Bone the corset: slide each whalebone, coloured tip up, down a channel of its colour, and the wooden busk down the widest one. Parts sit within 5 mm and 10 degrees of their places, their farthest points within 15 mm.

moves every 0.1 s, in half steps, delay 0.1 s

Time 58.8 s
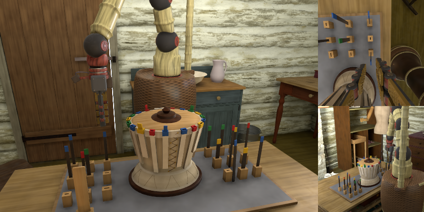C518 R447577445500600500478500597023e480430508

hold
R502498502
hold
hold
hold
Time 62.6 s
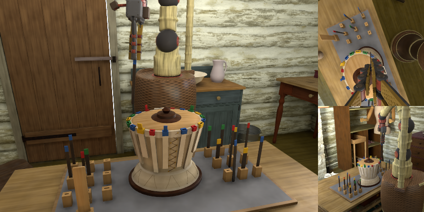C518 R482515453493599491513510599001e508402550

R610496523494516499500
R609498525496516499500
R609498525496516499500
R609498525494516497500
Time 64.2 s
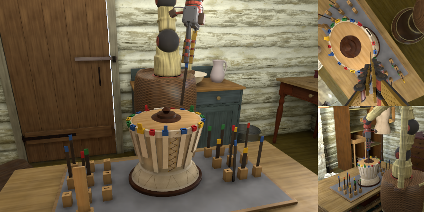C518 R528520462489598485536518591001e515401561

R498498500
R496498499
hold
hold
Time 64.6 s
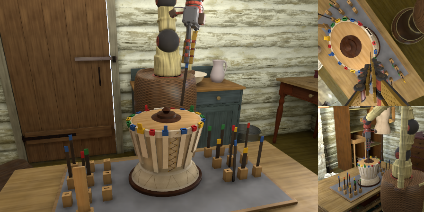C518 R528520462489598485536518591001e515401561

hold
R499498504
R501502508
R500504510
R500504510
R502502511
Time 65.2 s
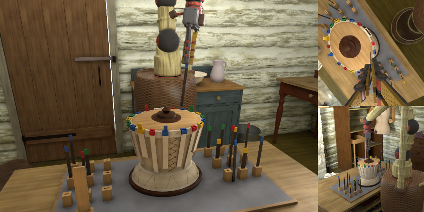C518 R528521463489598485536518591001e515402561

R502502511
R502504511
R500504510
R500504510
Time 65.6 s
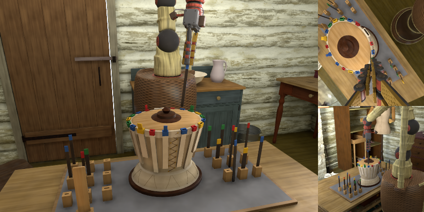C518 R529522464489598485536518591001e515402562

R500504510
R500504510
R500506510
R499508506
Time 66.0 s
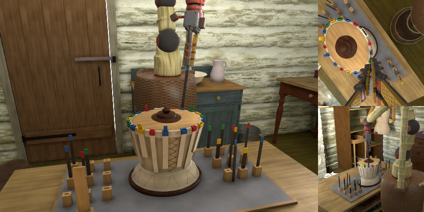C518 R530524466489598485536518591001e515402563

R497508504
R498508502
R496508499
R496508499
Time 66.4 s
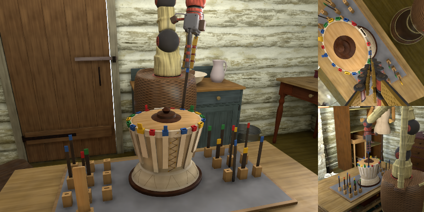C518 R530526467489598485536518591001e515402562

R496508499
R496506501
R498504502
hold
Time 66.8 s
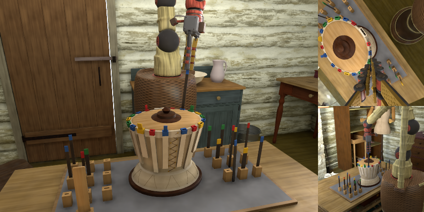C518 R530528466490598485536518591001e515402561

hold
hold
R496512499
R492530497
